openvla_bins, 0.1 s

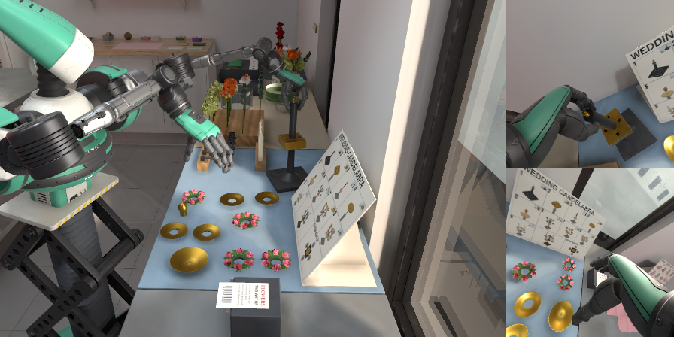R -114 -19 1005, -1 89 46, 94 16 -29, 96, tips 15 -12 123, 21 106 124, 4 106 125, -13 107 122, -28 104 102. L 141 -215 1378, 2 88 47, -99 9 -13, 19, tips 17 -30 124, 24 -64 125, 6 -63 124, -10 -40 58, -22 -40 53. Base. Camera 743, 1 -89 -46

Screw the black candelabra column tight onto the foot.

128 128 128 128 128 128 255 128 128 128 128 128 128 128 128 128 128 128 128 128 128 128 128 128 128 128 163 146 10 128 127 127 128 128 128 128 128 128 128 128 128 128 128 128 128 128 128
